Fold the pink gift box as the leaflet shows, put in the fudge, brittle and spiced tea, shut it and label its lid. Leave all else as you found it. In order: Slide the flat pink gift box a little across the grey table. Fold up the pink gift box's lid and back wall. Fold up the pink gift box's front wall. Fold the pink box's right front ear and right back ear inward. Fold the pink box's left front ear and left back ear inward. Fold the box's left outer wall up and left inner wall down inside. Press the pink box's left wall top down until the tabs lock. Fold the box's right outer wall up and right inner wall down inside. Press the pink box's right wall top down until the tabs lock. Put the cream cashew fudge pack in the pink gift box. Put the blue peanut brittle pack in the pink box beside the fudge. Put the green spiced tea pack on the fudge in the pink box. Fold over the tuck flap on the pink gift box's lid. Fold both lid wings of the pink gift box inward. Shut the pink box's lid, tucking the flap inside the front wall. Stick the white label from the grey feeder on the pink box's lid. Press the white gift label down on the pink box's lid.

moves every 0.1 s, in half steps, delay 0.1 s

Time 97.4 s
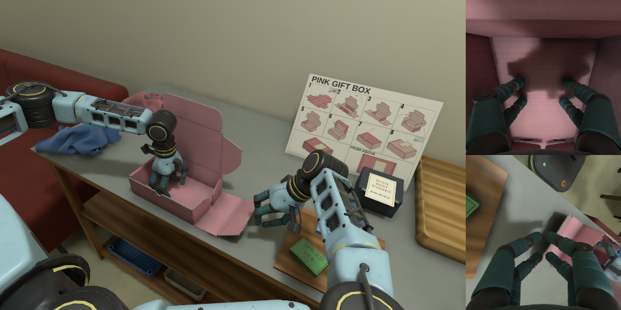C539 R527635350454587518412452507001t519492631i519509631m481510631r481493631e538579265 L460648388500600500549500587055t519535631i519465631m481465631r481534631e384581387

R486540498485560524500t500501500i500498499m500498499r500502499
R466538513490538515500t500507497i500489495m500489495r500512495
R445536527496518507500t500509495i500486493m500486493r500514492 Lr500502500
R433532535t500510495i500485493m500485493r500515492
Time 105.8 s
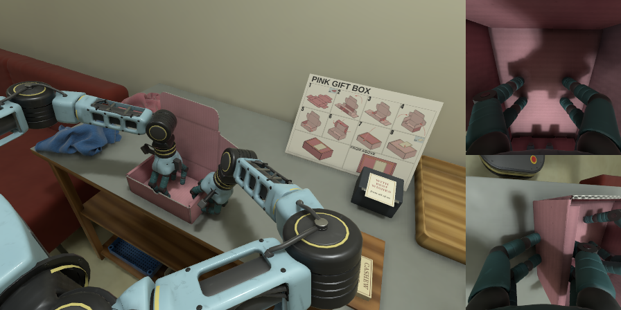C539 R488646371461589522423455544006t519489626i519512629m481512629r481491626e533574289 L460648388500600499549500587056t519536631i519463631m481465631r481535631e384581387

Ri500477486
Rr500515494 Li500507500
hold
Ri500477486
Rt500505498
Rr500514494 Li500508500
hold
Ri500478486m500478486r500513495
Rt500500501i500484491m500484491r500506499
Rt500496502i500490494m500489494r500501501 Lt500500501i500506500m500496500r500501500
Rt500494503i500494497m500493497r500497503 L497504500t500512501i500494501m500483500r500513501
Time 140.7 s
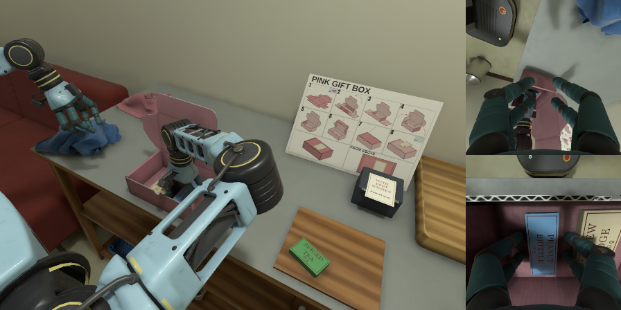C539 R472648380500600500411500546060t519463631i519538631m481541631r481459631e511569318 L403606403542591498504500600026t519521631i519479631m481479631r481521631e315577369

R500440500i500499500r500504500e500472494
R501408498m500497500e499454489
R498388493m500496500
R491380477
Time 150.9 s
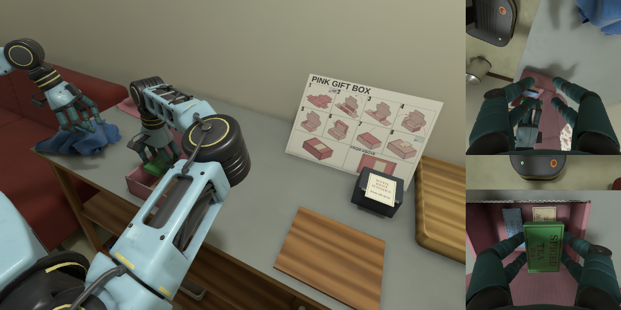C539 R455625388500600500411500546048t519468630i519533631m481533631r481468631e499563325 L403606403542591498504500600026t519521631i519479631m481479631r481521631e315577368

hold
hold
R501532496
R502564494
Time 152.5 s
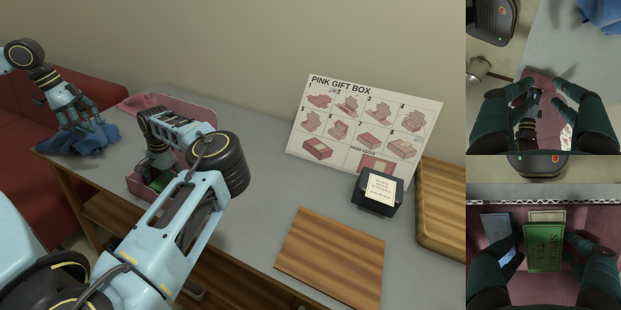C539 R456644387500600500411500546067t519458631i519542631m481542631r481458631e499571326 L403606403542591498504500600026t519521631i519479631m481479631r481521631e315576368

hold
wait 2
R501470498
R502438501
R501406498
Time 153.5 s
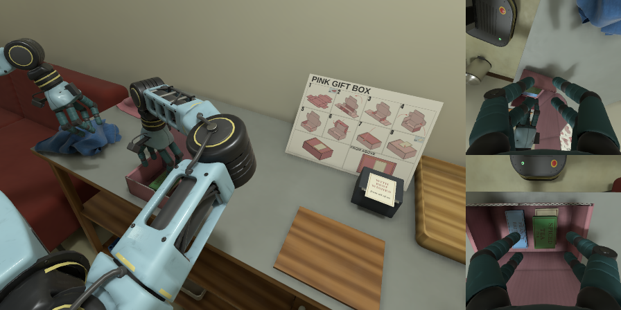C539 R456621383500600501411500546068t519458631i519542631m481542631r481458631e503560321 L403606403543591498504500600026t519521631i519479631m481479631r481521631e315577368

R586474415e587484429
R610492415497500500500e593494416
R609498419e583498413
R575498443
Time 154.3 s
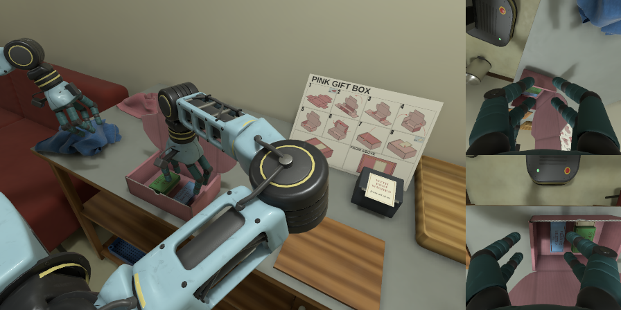C539 R477617365500600500411500546068t519458631i519542631m481542631r481458631e522557302 L403606403542591498504500600026t519521631i519479631m481479631r481521631e315577368

R501498496
R501488496e499490502 L501488496e502486501
R500472497e499474502 L500472497e502468501
R501454498e499460502 L500454497e503456503
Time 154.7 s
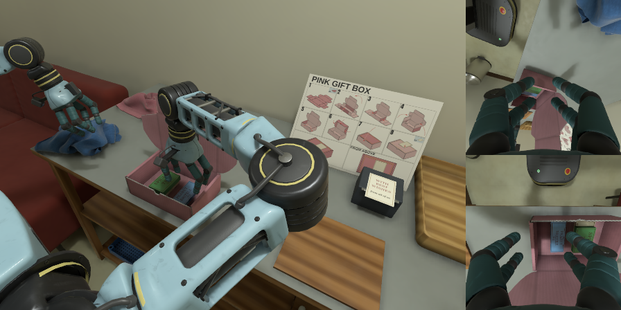C539 R477615365500600500411500546068t519458631i519542631m481542631r481458631e522555302 L403604403542591499504500600026t519521631i519479631m481479631r481521631e315574368

R501444498e499454502 L500442497e505452504
R501444498e499452502 L501444496e505452504
R500448497e499452502 L503446497e503452503
R500458497e500456503 L501456498e502454501
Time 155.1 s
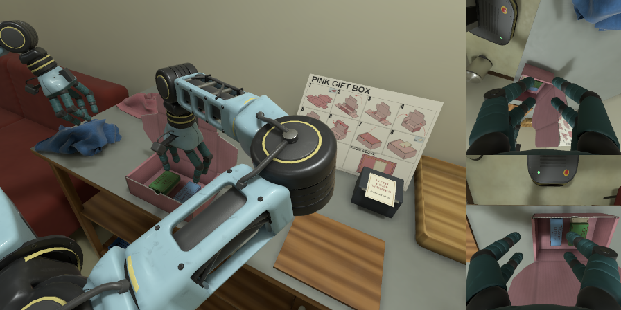C539 R478605365500600500411500546068t519458631i519542631m481542631r481458631e522547302 L403594403542591498504500600026t519521631i519479631m481479631r481521631e315566369

R500474497e500466503 L500472497e500462500
hold
hold
L501498498
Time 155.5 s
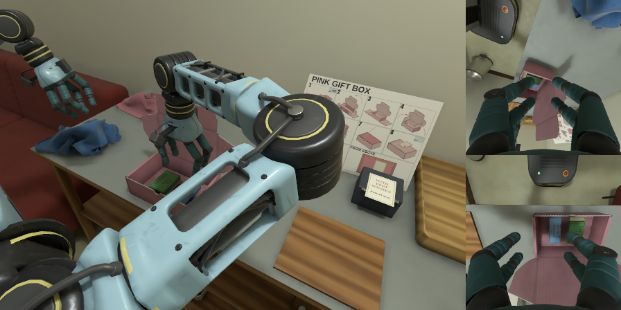C539 R477602365500600500411500546068t519458631i519542631m481542631r481458631e522542303 L403591403542591498504500600026t519521631i519479631m481479631r481521631e315561368

hold
hold
hold
B494500501
B480499503
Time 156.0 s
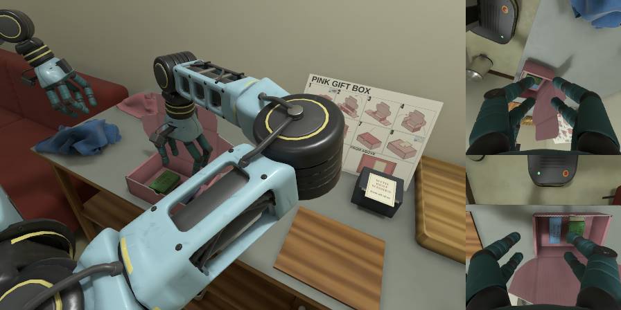C539 R477602365500600500411500546068t519458631i519542631m481542631r481458631e522542302 L403591403542591498504500600026t519521631i519479631m481479631r481521631e314561367

B466498506
B460497507
B464497506
B478498504
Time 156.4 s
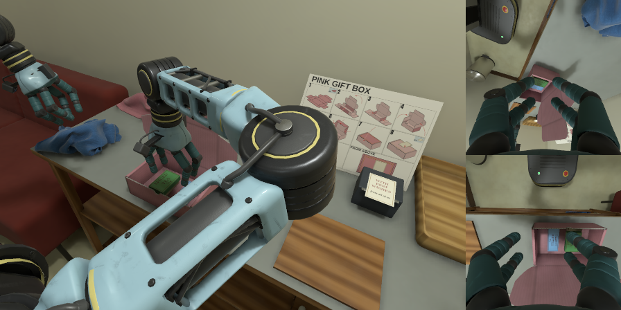C539 R469601352500600500410500544068t519458631i519542631m481542631r481458631e515542290 L394590389543590500502499600026t519521631i519479631m481479631r481521631e306561351

R509506511
hold
hold
hold
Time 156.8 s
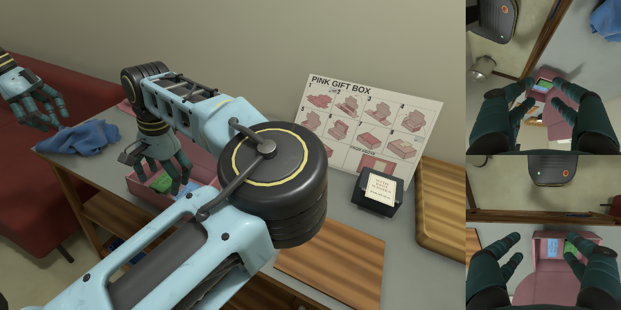C539 R469603351500600500410500544068t519458631i519542631m481542631r481458631e514542289 L394592387542591499502500600026t519521631i519479631m481479631r481521631e306561350

hold
hold
hold
hold
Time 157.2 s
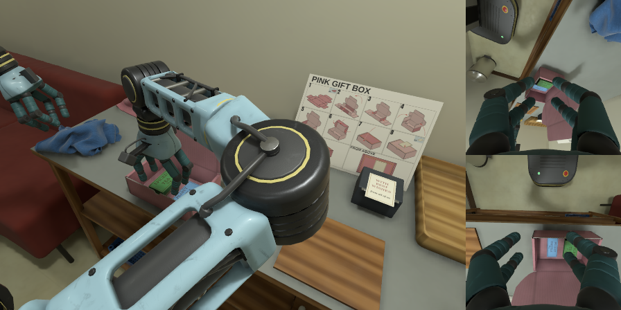C539 R468602349500600500410500544068t519458631i519542631m481542631r481458631e514542288 L393591386543591500502500600026t519521631i519479631m481479631r481521631e306561350

hold
hold
hold
R548490512510500519500t500513501i500488500m500488500r500512500 L529524503483480501500t500504500i500496500m500496500r500504500
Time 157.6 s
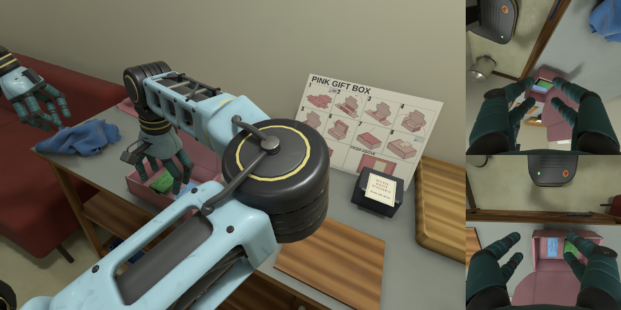C539 R468602350500600500410500544068t519458631i519542631m481542631r481458631e514542288 L393591387542591499502500600026t519521631i519479631m481479631r481521631e306561350

R596480532517500538500 L558552513466460503500
R634476544525502551500t500512500i500488500m500488500r500512500 L579570518456446505500
R639474543527502555500t500512500i500488500m500488500r500512500 L584572519455442503500r500502500
R632466539528502556500t500506500i500489500m500489500r500511500 L579572518455440503500
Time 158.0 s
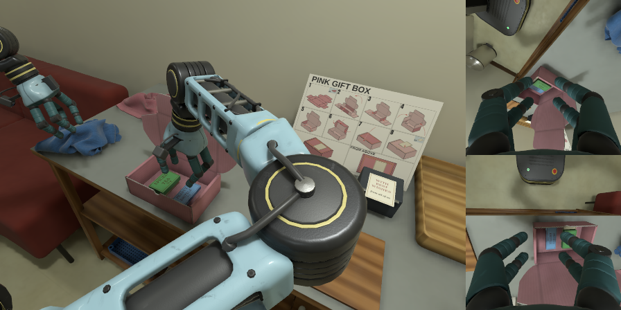C539 R485599356477597511413474543043t519471631i519531631m481531631r481469631e524551276 L403600389541591491478520595033t519525631i519476631m481476631r481524631e315562359

R620454535530504557500t500505500i500495500m500494500r500505500e520538467 L575572517455440503500
R605446532527506557500e509532489 L575572517456440502500
R587444530520512559500t500506498i500494498m500494498r500505498e499528510 L577572518456442502500
R551462530502524557500t500501500i500499500m500499500r500501500e492522530 L578572520456442502500
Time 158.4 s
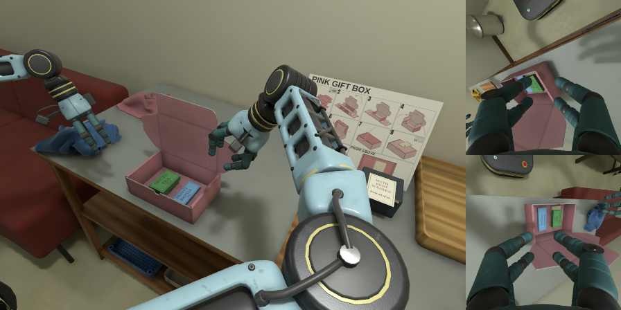C539 R506590363445579527431438537030t519478631i519523631m481523631r481477631e526557273 L418613392544588481445543571034t519525631i519475631m481475631r481525631e328566366

R515482531481536553500t500503499i500494499m500494499r500506499e488516532 L575570517458444503500
R490494533468542549500t500499501i500500501m500501501r500500501 L571556500470460501500
R483496533464542548500 L563536485484478500500
R482498530461542548500e489536528 L541518483
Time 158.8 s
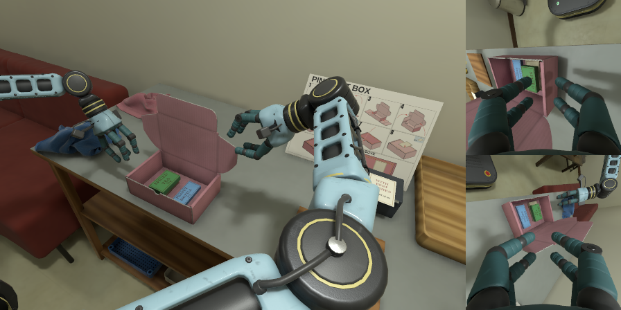C539 R509586369428560534465426557023t519480631i519520631m481519631r481480631e525560278 L432625394549583474427555540034t519525631i519475631m481475631r481525631e339571370

R485498530461542548500t500499500i500501500m500501500e490546521 Le517506504
R485500530461544548500e492548512 L504500495
R484500531464544548500e496544507
R484498531464544548500e497540500
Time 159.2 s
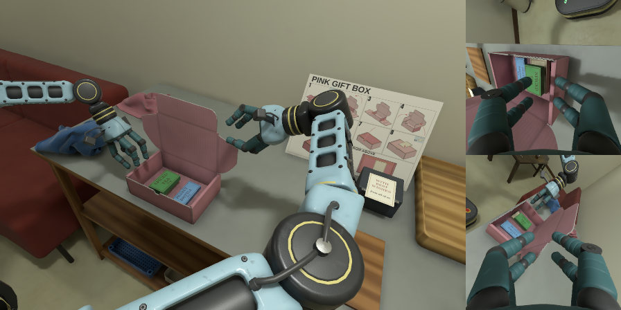C539 R507586375422546542505438578026t519479631i519521631m481521631r481479631e524568280 L436627392549583474426556538034t519525631i519475631m481475631r481525631e341571370

R485498530463542550500e497536497
R485498530463542550500e498534496
R485498530463544550500e501534490
R485498530462544547500e502530486
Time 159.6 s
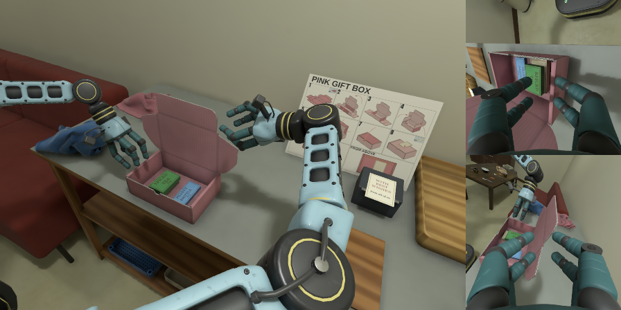C539 R504585382422533554543465583026t519479631i519521631m481521631r481479631e523574279 L436627392550583474426556538034t519525631i519475631m481475631r481525631e341571370

R485498527465542544500e505518488
R487498518475528532500e501514490
R493498508e498508499
Re497504503
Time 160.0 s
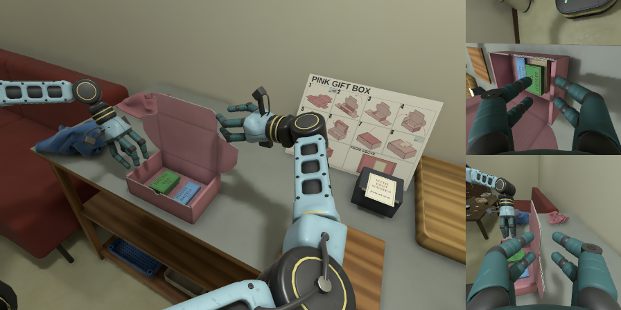C539 R502585387428526565566495575026t519479631i519521631m481521631r481479631e524577276 L436627392550583474426556538034t519525631i519475631m481475631r481525631e341571370

hold
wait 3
R497498497
R495498496 L500498497
hold
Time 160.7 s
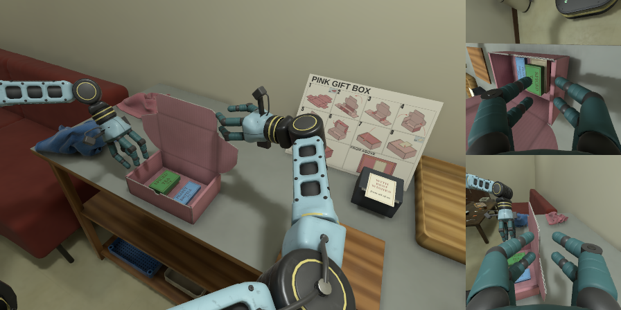C539 R502585387429526565566495575026t519479631i519521631m481521631r481479631e524577276 L436627392550583474426556538034t519525631i519475631m481475631r481525631e341571370

R497498497
hold
hold
R485502503t500502499i500497499m500496499r500504499 L497522497t500495500i500504500m500504500r500495500
R471506509t500508497i500488496m500488496r500512496 L495542496e507512501
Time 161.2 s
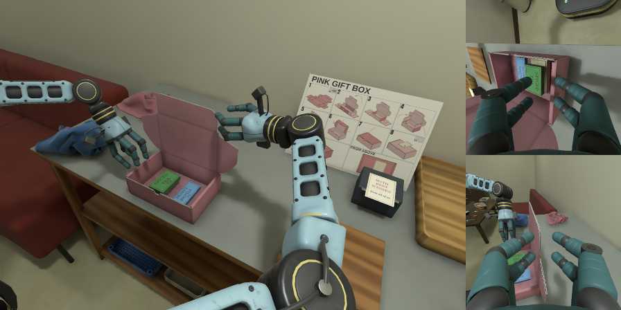C539 R501585387429526565566495575025t519479631i519521631m481520631r481480631e524577276 L436628392550583474426556538032t519524631i519476631m481476631r481524631e341572370

R457512516t500505500i500496500m500495500r500505500 L495556496t500495500i500504500m500504500r500495500e510518501
R453512521503502500500i500497501m500497501r500503501 L497552497t500495500i500504500m500504500r500495500e508516499
R455512519t500501502i500499502m500499502r500501502 L498534499t500495500i500504500m500504500r500495500
R461510514t500503501m500497501r500503501 L498514499t500495500i500504500m500504500r500495500
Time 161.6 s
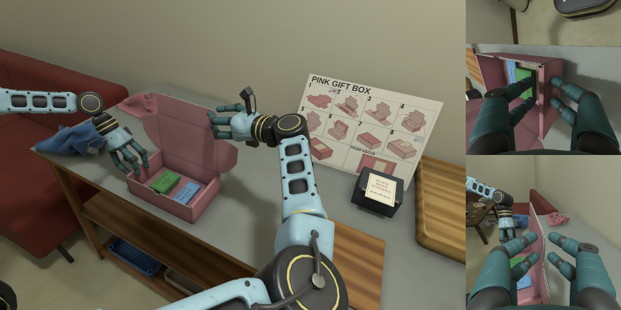C539 R494587391429525566567495574014t519484631i519515631m481514631r481486631e523579279 L435637392550583474427556538020t519517631i519481631m481481631r481518631e342574370

R475506508500500500500t500505500i500496500m500496500r500505500 Lt500495500i500504500m500504500r500495500
Rt500505500i500495500m500495500r500505500 Lt500501500i500504500m500504500r500495500
Rt500505500i500495500m500495500r500505500 Li500504500m500504500r500495500
Rt500505500i500496500m500495500r500505500 Lt500502500i500504500m500504500r500499500
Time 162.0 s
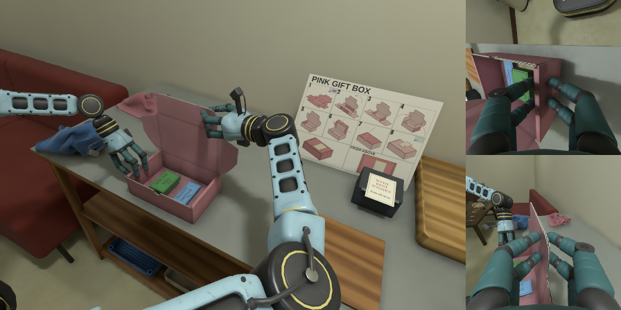C539 R491588392429525566567495574004t519490631i519510631m481510631r481491631e522579280 L435637392550583474426556538015t519516631i519485631m481485631r481514632e342575370

Rt500505500i500495500m500497500r500505500 Lt500496499i500504499m500504499r500494498
R498498496501500498500t500501499i500499499m500498499r500502499 Lt500487495i500516493m500516493r500482492
R492500485518496492500t500508496i500487494m500486493r500513493 Lt500481491i500526486m500526486r500471484
R485502474535492480500t500515491i500476486m500474485r500524485 Lt500481490i500529483m500529483r500469481
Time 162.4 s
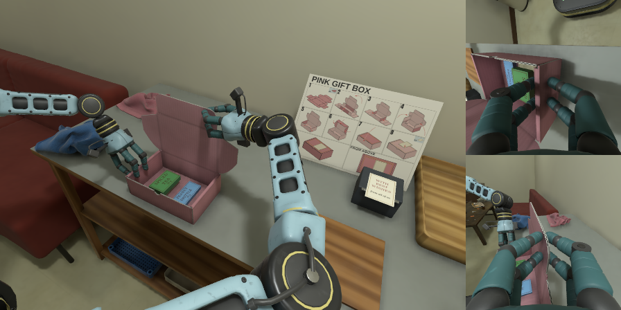C539 R490588392429524566566491575000t519493631i519509631m481508631r481493631e522580279 L435637392549583474426556538008t519512629i519487630m481487630r481512631e342575370

R483504464549490474500t500520489i500470481m500469480r500530480 Lt500483492r500470482
R484506463552488470500e506530466 Lr500471483
R483508464552488470500t500517490i500470480e503528469
R483512467550488469500t500516491
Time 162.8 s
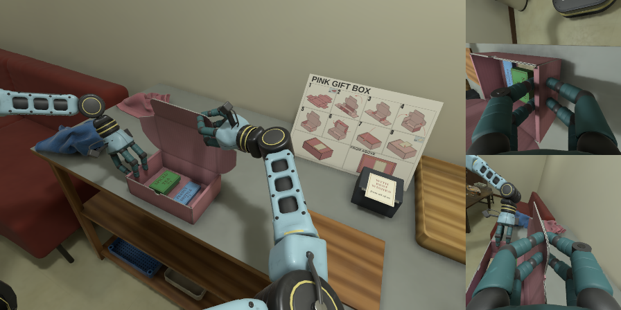C539 R487589386428517568557458571000t519495629i519508631m481506631r481493631e524585272 L435637392549583475426555538007t519511629i519488630m481488630r481511630e342575370

R483514467550490469500i500471481m500472481
R485516469551490468500
R486518467551490465500
R486520470551490465500
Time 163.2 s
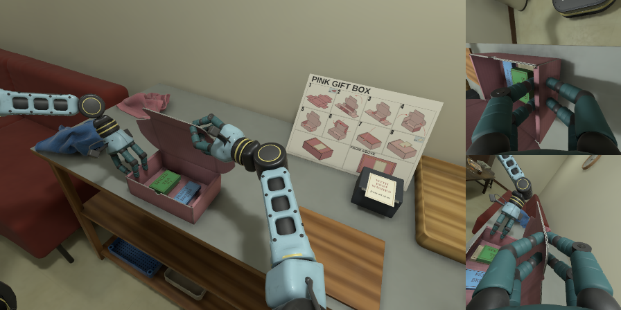C539 R484592380427511567541428556000t519495629i519508631m481506630r481493631e523591266 L435637392549583475426555538007t519511629i519488630m481488630r481511630e342575370

R488522471550492464500
R488522474550494464500e491526479
R490524478548494462500e492522482
R490524481547494461500
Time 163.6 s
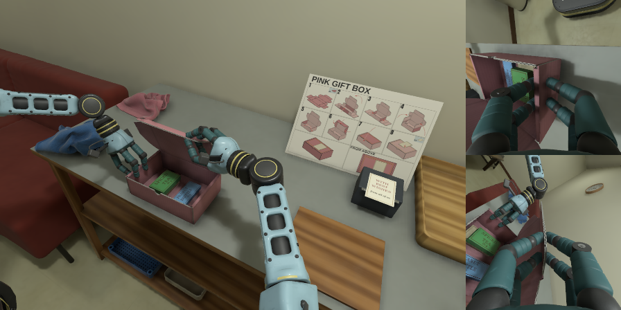C539 R482595376426507567520407531000t519495630i519508630m481505630r481493631e522596262 L435637392549583475426555538007t519511629i519488630m481488630r481511630e342574370

R493524486545496460500i500471481m500473482r500531479
R496522489542498457500
R498522493541500456500
R500520497541502456500
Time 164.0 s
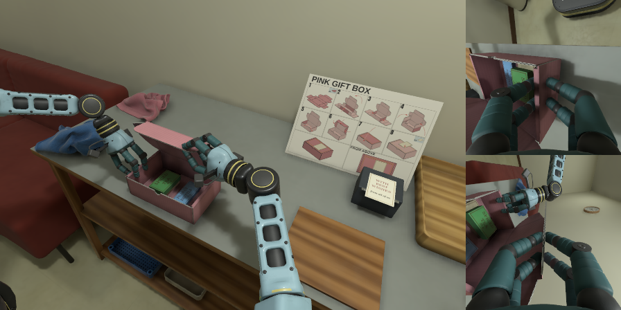C539 R481599374427508567494400505000t519495630i519507630m481505630r481493631e520600260 L435637392549583475426555538007t519511629i519488630m481488630r481511630e342575370

R500520500542504454500e495510493
R502520501540506453500 Lt500485493i500528483m500528483
R503520503539508454500
R502520504541510456500
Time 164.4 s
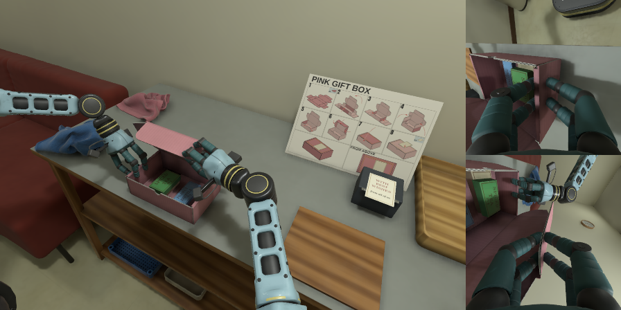C539 R481603374431511572465408481000t519494630i519507630m481505630r481492631e519602258 L435637392549583475426555538007t519511629i519488630m481488630r481511630e342575370

R503518505542512457500
R505518507542514460500
R505518510545512462500m500475483
R507516511548512465500e463546497
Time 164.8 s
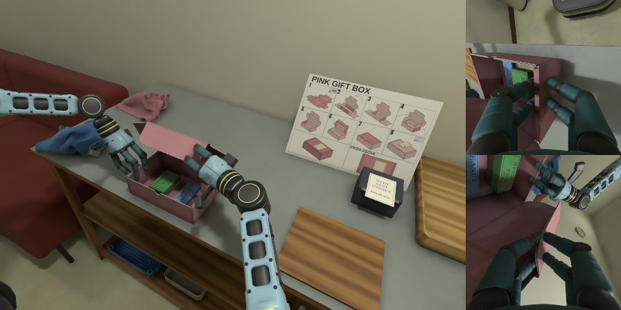C539 R482606376439507579442428462000t519493630i519506629m481505630r481492632e515608256 L435637392549583475426555538007t519511629i519488630m481488630r481511630e342575370

R508516512550510469500e454552505
R508514512547508472500i500474484m500476485r500532478
R505510507534506482500
hold
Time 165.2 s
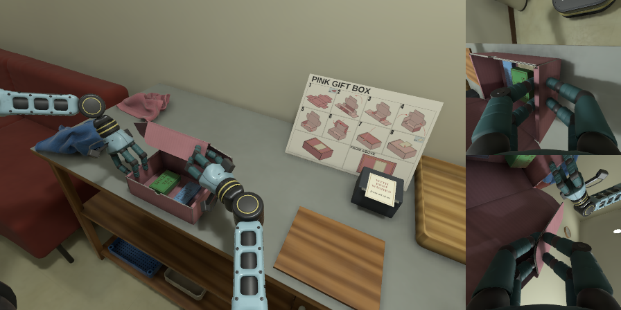C539 R483608378442495581430453447000t519493630i519506629m481504629r481492632e507616257 L435637392549584475426555538007t519511629i519488630m481488630r481511630e342575370

R503502500505504497500
hold
R502500501
Rr500533477
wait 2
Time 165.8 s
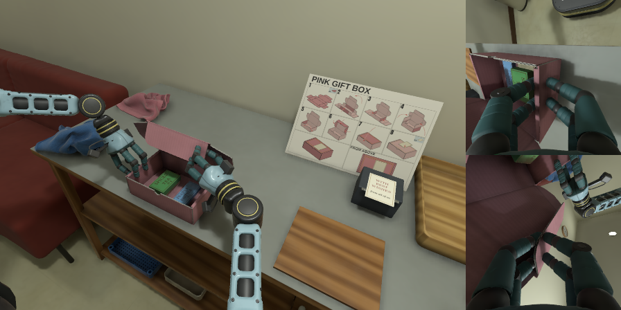C539 R483608378442494582429454447000t519493630i519506629m481504629r481492632e506617257 L435637392549584475426555538007t519511629i519488630m481488630r481511630e342575370

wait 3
R501500498497502503500m500477486r500533476
R500492494480498514500
R498484493457494529500
R496480489443492538500e557438501
R496478486438490542500t500514492i500480489m500482490r500527483e556434506
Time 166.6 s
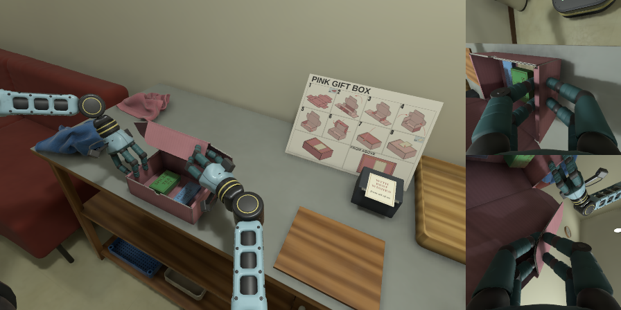C539 R483607378440501580436438454000t519493631i519506629m481505629r481492632e513610257 L435637392549584475426555538007t519511629i519488630m481488630r481511630e342575370

R496476489438490544500t500505498i500493497m500494497r500510496e545440512
R498474493437492546500t500499500i500501500m500501500r500499500 Lt500486494m500529482
R501472498438494547500t500497500i500503500m500503500r500496500
R503474503444494547500t500495500i500505500m500504500r500495500
